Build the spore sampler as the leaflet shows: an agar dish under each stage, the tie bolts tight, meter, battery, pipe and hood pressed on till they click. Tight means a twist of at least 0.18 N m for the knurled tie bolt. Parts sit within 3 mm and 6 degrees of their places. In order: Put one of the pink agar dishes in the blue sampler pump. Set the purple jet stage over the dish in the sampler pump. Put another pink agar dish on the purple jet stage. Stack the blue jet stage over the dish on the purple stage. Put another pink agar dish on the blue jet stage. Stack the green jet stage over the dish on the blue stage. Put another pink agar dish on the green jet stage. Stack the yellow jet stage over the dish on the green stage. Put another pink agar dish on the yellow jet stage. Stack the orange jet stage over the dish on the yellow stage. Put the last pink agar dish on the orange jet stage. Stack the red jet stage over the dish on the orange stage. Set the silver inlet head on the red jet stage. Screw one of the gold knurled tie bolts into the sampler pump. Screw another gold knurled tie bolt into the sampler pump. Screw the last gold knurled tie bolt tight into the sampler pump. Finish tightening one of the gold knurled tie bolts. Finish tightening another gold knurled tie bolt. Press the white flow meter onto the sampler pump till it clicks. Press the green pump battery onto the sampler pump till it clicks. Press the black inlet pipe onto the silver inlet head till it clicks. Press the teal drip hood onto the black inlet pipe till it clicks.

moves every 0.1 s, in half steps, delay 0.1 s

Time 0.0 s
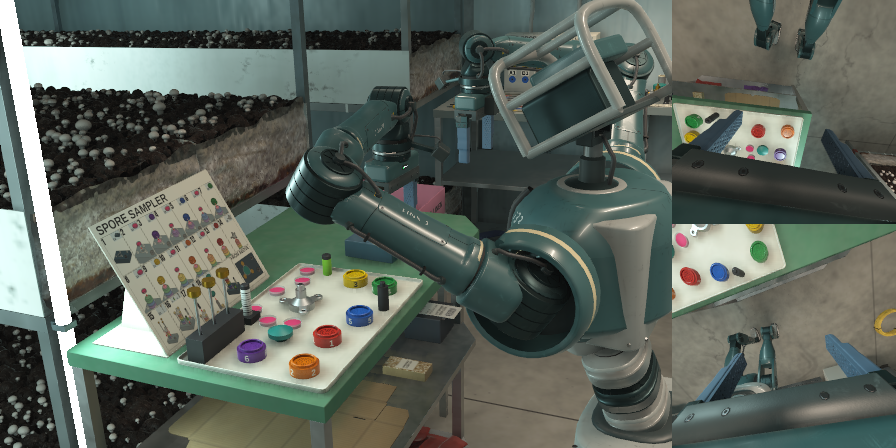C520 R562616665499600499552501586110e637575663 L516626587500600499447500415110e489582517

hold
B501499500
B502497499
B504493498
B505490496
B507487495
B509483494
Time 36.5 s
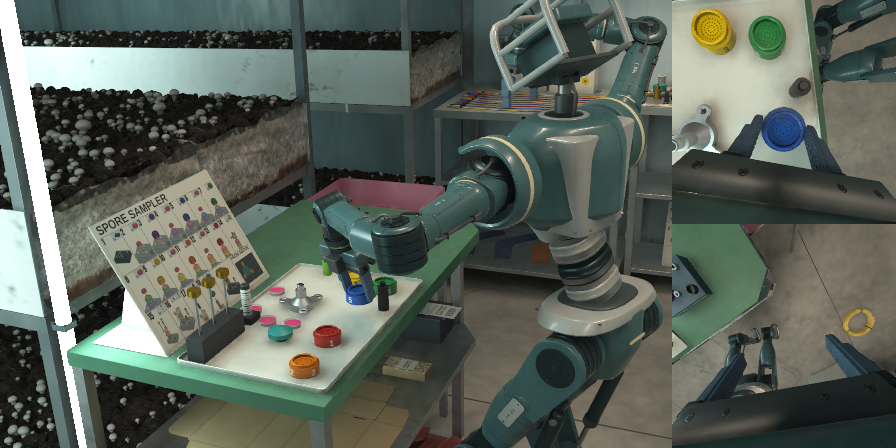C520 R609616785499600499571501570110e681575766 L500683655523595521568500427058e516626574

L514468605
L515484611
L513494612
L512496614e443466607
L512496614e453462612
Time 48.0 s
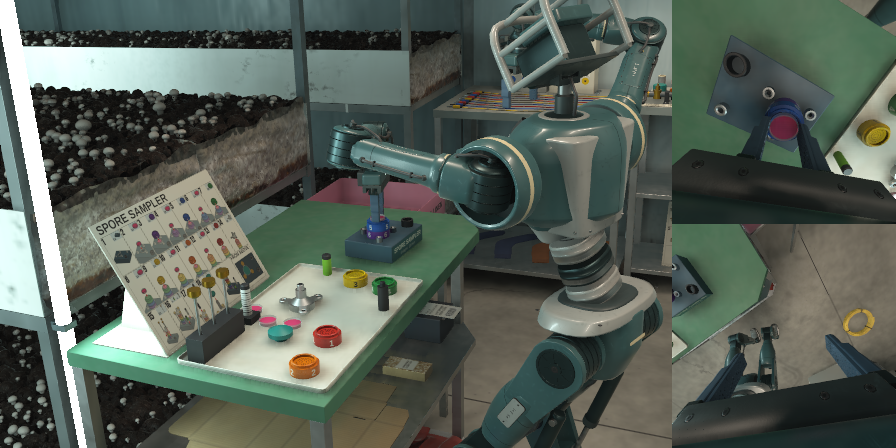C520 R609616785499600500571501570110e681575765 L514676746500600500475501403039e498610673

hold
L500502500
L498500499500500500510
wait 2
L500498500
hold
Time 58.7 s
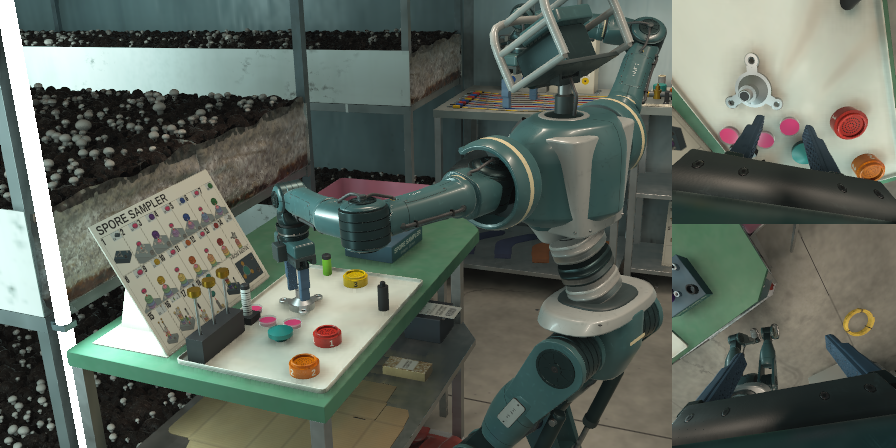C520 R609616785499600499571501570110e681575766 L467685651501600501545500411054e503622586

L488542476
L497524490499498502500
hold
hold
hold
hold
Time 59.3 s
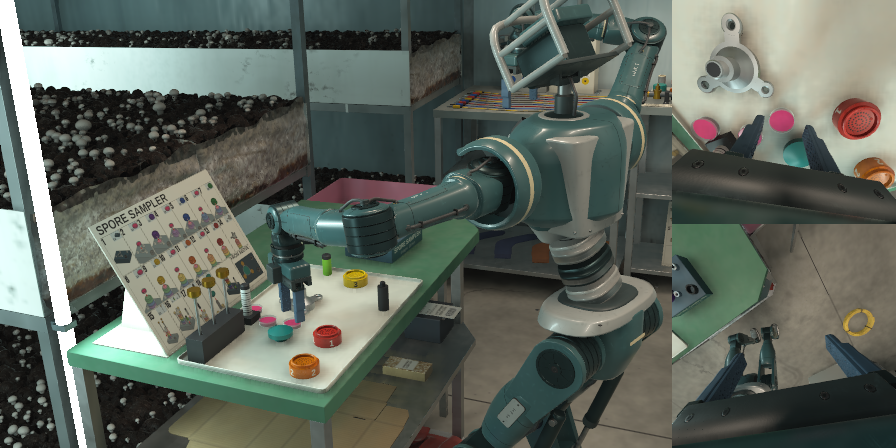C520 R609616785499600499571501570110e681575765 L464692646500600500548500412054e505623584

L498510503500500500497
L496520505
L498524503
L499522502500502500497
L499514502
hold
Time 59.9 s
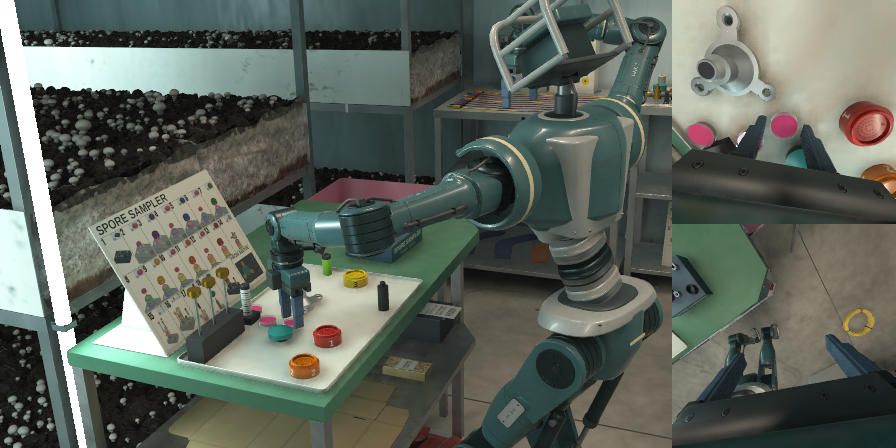C520 R609616785499600499571501570110e681575765 L464697646500600500548500412048e504623585

L500500500
L501500498500500500497
hold
L500500500500500500497
hold
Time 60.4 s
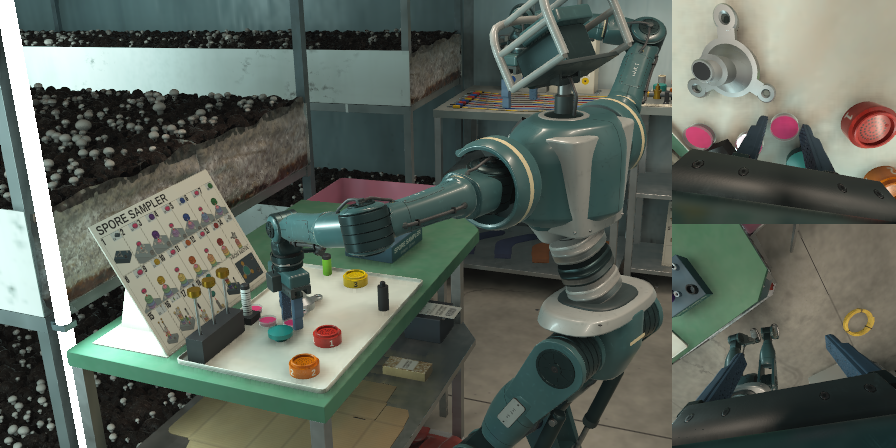C520 R609616785499600499571501570110e681575765 L464697646500600500547500412045e504623585

L500500500500500500497
hold
L500500500500500500497
hold
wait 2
L502480504500498500500
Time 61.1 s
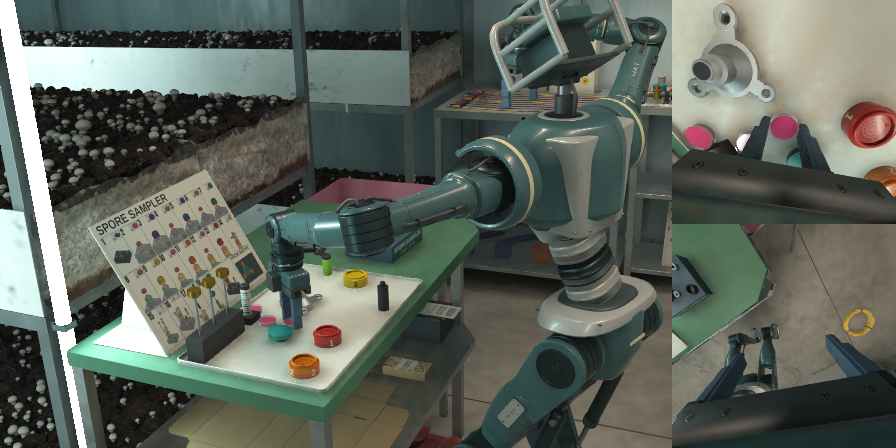C520 R609616785499600499571501570110e681575765 L464697646500600500547500412038e504623585

L504460511
L514444531500494500500
L526436552500490500500
L535438571500488500500
Re500500500 L540448580500486500500e470474543
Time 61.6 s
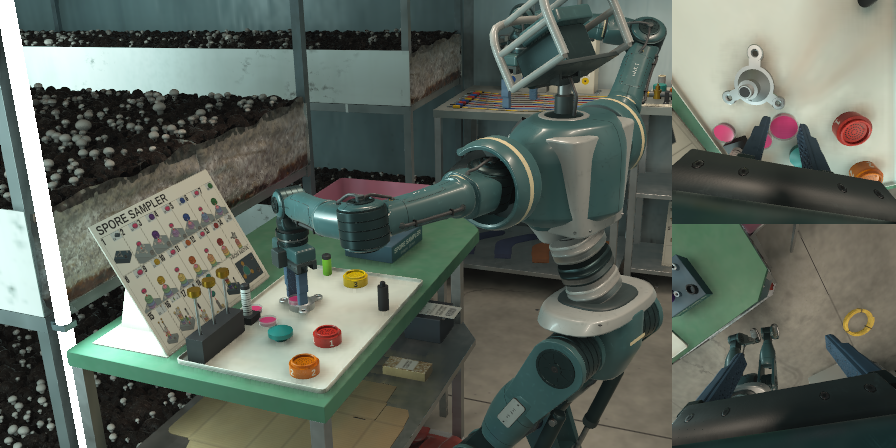C520 R609616785499600499571501570110e681575765 L468685654500600500552500415038e503622587

L544464588500482500500
L546474592500478500500
L549482594501478498500
L548482596501480498500
L548482596500480500500
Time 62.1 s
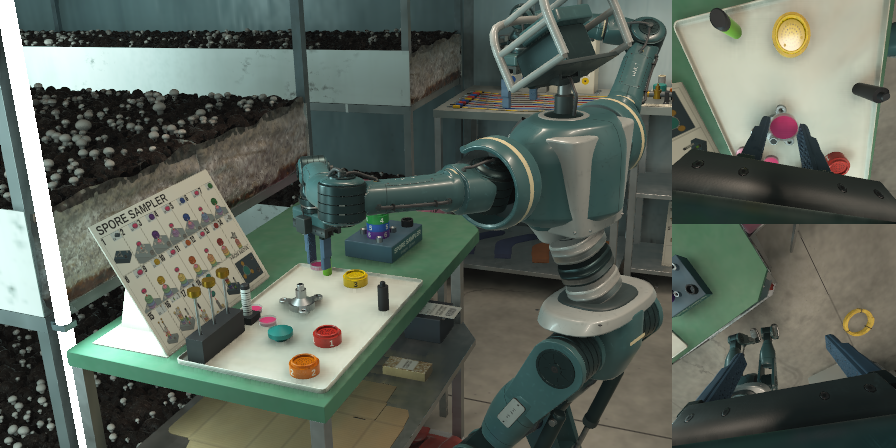C520 R609616785499600500571501570110e681575765 L480676678500600500566500425038e494615602

L548482596500480500500e477470588
L548484596501480498500e483470590
L547482595503480500500e489474592
L548482596502480501500e495476596
L548484596500480500500
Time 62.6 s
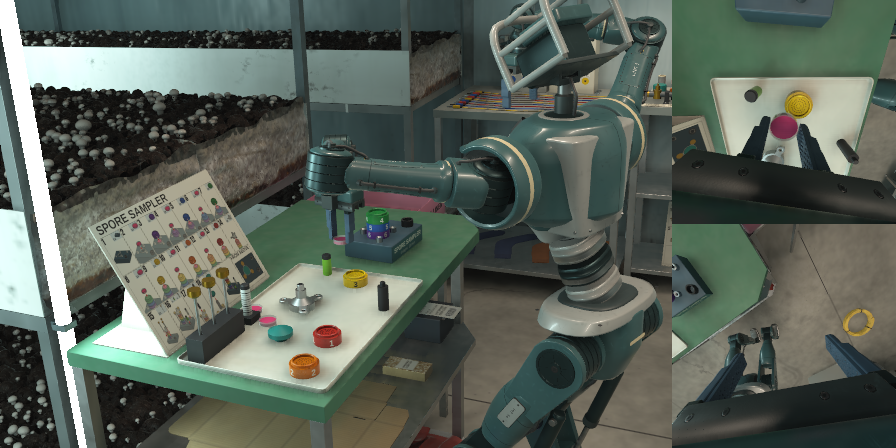C520 R609616785499600500571501570110e681575765 L493672703500600500579500438038e488608626

L547482595500480500500
L548482596501480498500
L548484593503478500500
L548484593502478501500
L546484589500480500500
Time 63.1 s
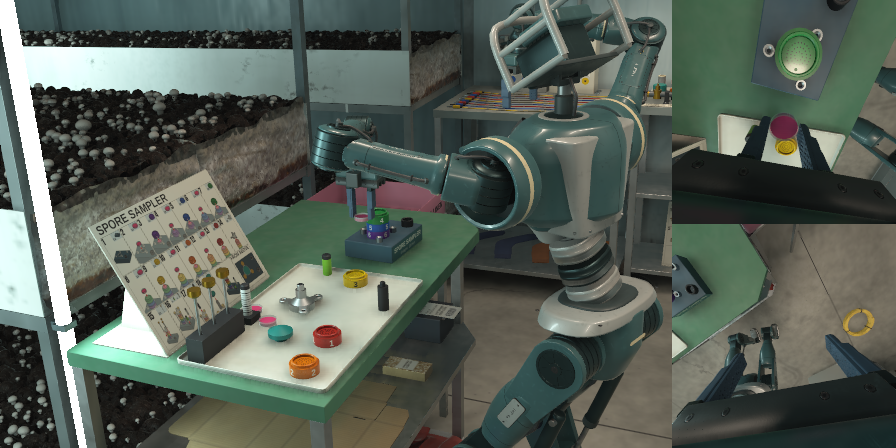C520 R609616785499600500571501570110e681575765 L505668728500600500589500455038e491604652

L542486584500484500500e537490585
L532492564502488501500e530494563
L522494544502492501500e523496542
L510498523e513496520
L504498508e504498505
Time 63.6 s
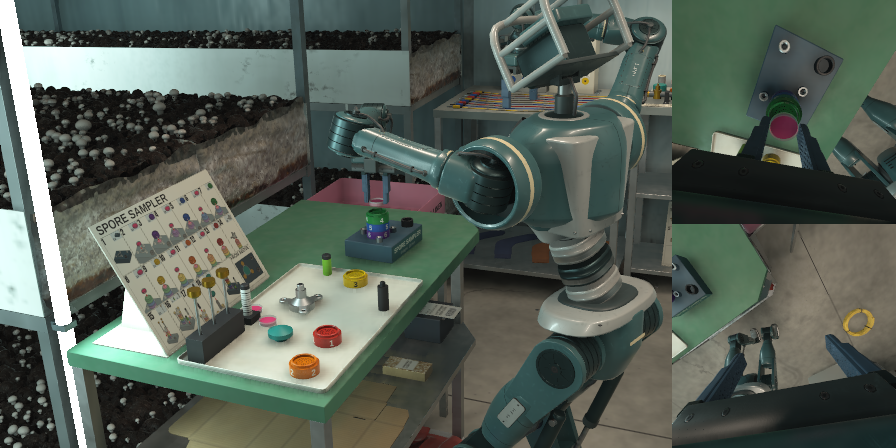C520 R609616785499600499571501570110e681575765 L514665746500600500594500466038e499602671

hold
hold
hold
hold
L497514500
L496526499
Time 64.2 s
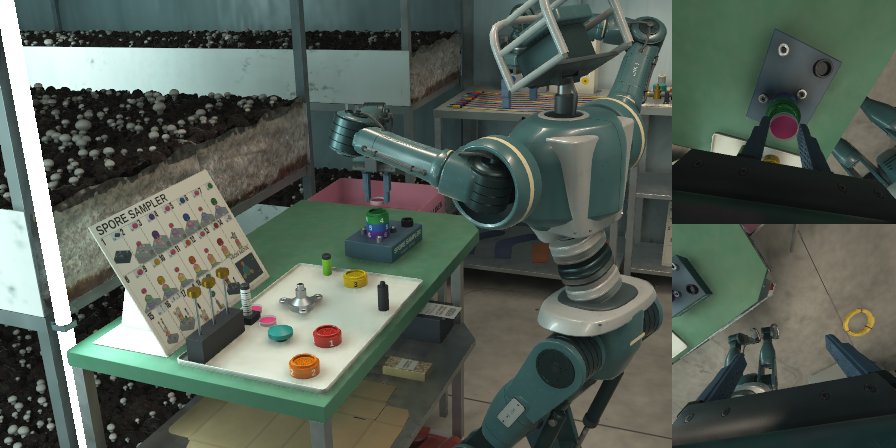C520 R609616785499600499571501570110e681575766 L514665746500600500594500465038e499602672

L497528498
L498522499
L500518500
L500514500
L500508500
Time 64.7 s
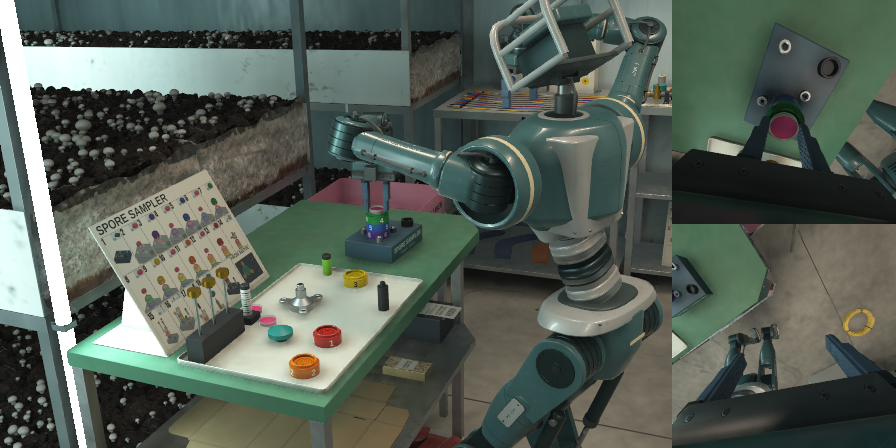C520 R609616785499600499571501570110e681575766 L514671746500600500594500465038e498605673

hold
hold
L500502500
L498500499500500500510
hold
L500498500
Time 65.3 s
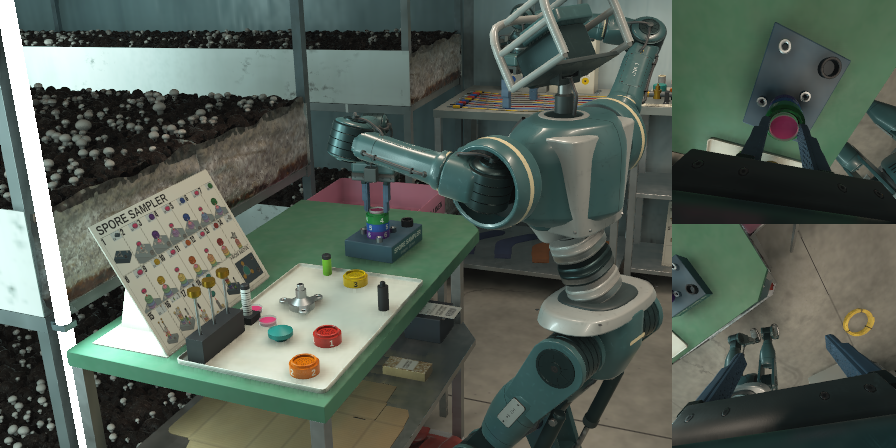C520 R609616785499600499571501570110e681575766 L514671746500600500594500465039e498605673

hold
hold
hold
L500482500
L498468493500498500504
L488474466501490498500
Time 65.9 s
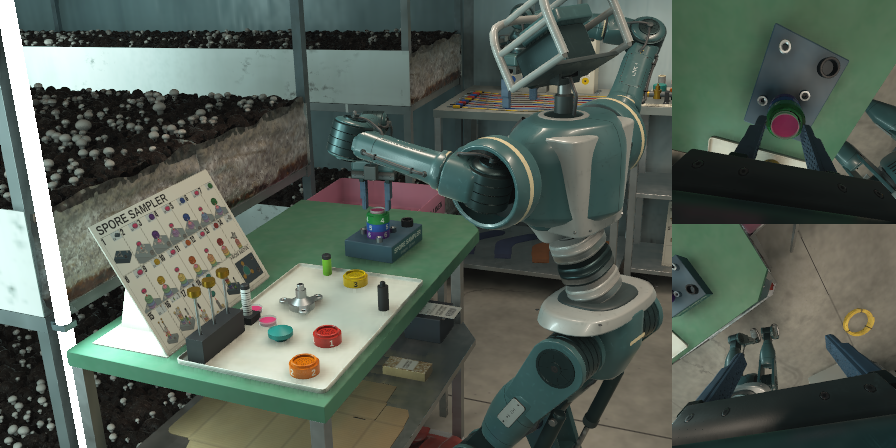C520 R609616785499600499571501570110e681575766 L514669746500600500594500465049e498605672

L479496434501480498505
L471522418500474500500
L472540414498474499505
L472548414498474499500e474510421
L470548413500474500505
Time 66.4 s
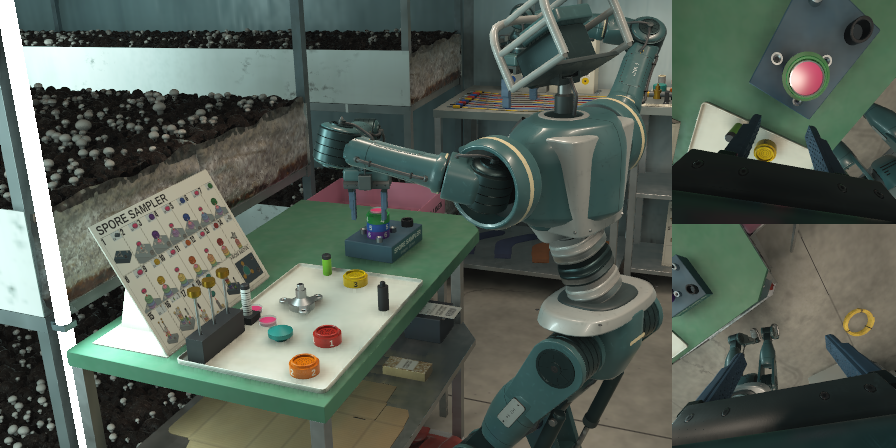C520 R609616785499600499571501570110e681575766 L508672727501600500599500484062e492604657

L470548413500474500500
L472548414498474499504
L474546418498476499500
L476542425500478500500
L480532443500484500500
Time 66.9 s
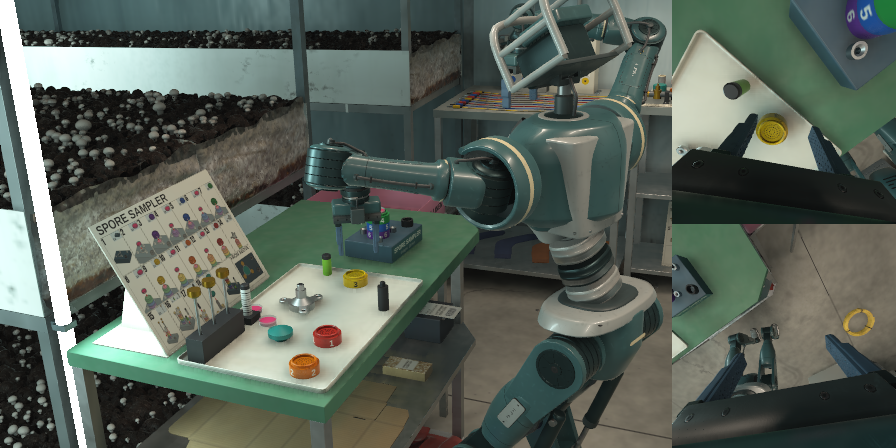C520 R609616785499600499571501570110e681575765 L500684705501600501600499507071e487609635

L487522460497488500500
L494510481
L498502493500498500500
hold
hold
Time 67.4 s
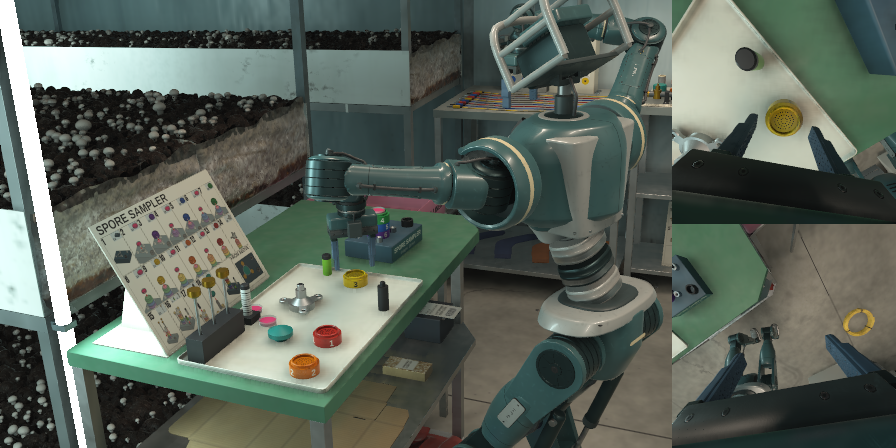C520 R609616785499600499571501570110e681575765 L498688698501600500599499515071e487612626

hold
L500516500499500502497
L501534498e499502512
L501540498499500502497e498510513
L498532499e498510509
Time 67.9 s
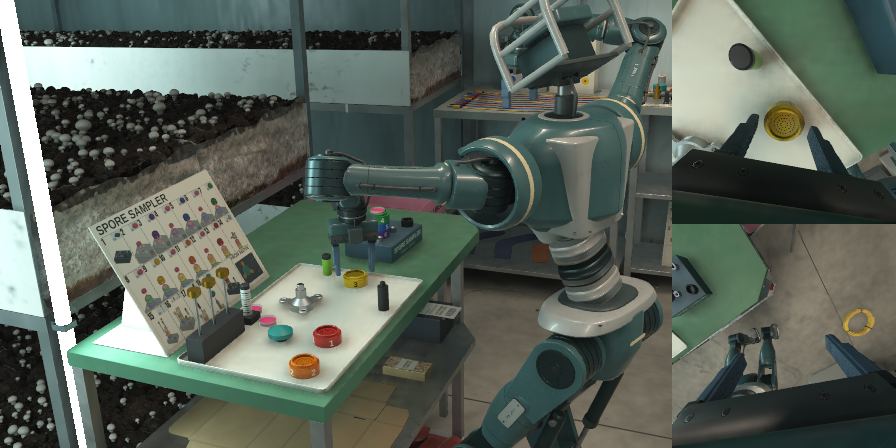C520 R609616785499600499571501570110e681576765 L498692698500600500599500515068e487612627

L498522499
hold
hold
L502500501500500500497
hold
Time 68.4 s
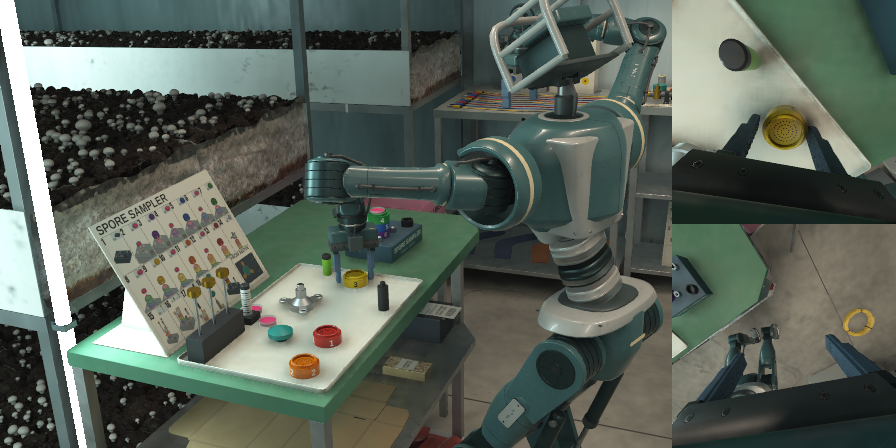C520 R609616785499600499571501570110e681576765 L498696698499600500599501515062e487614628

L500500500500500500497
hold
L500500500500500500497
hold
L500500500500500500497
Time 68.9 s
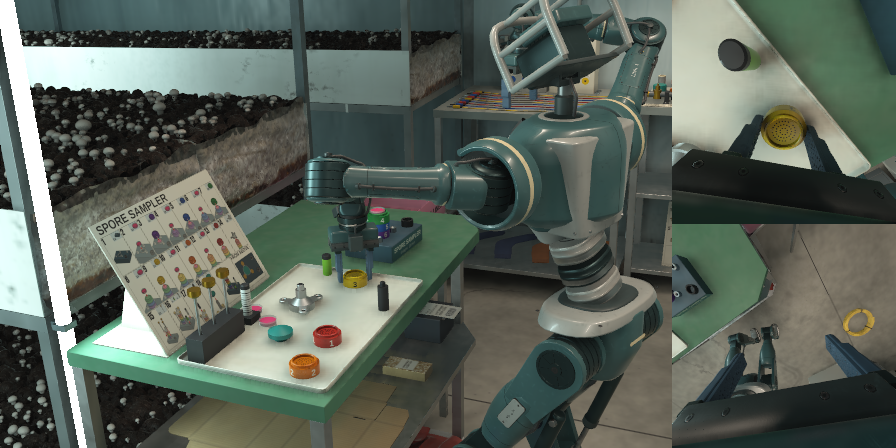C520 R609616785499600499571501570110e681576765 L498696698500600500599501515057e487614628

hold
hold
L500500500500500500497
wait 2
L502482504
L505462514500496500500
L514446538500486500500
L522440561500474500500
L527436578500466500500
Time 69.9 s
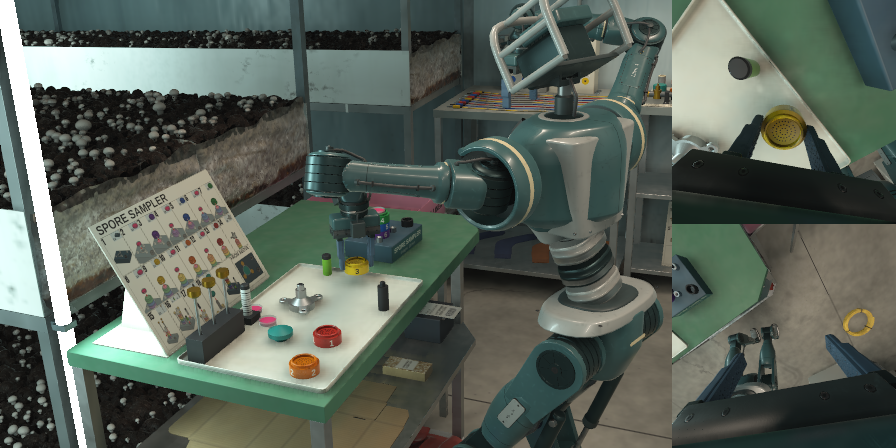C520 R609616785499600500571501570110e681576765 L500688703500600500598501522057e487611631

L527432585500464500500
L528430586501464498500
L528434583501464498500e523460577
L527442580500464500500e527464578
L527452580500462500500
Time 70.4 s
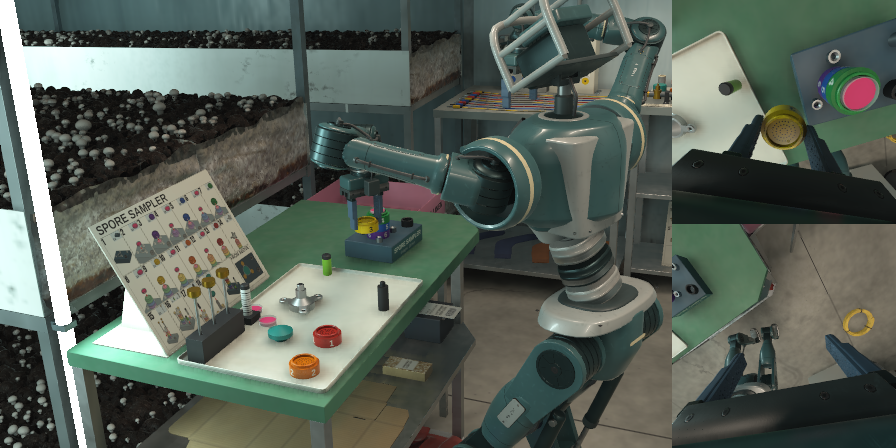C520 R609616785499600500571501570110e681575765 L507671725500600499585500552057e490603650

L528466583500464500500
L527478585502466501500
L523490567502474501500
L516496545500482500500
L506498522
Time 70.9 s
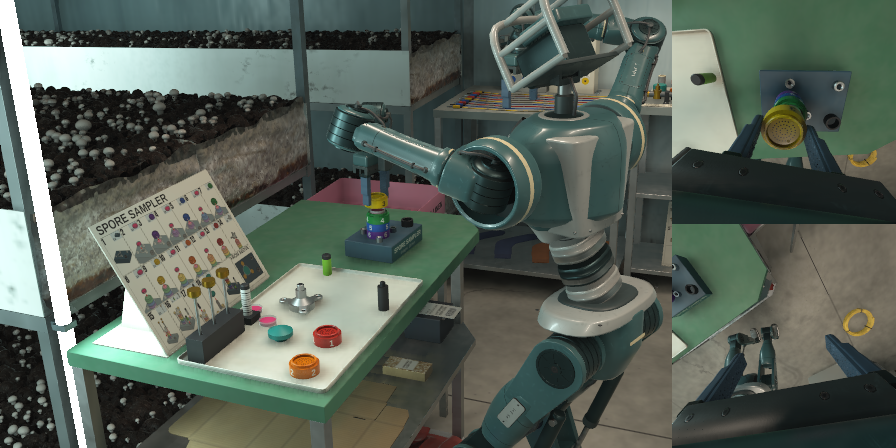C520 R609616785499600499571501570110e681575765 L514664745500600499567501575057e499599670

hold
L500500500503500500500
hold
hold
hold
